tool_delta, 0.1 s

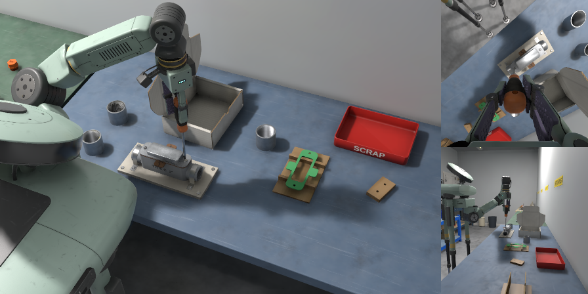R -146 1002 1077, 0 100 0, -47 0 88, 31. Base. Camera 1249, -3 72 69, 100 5 0

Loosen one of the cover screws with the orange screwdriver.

R498503504500500500469 B500500500
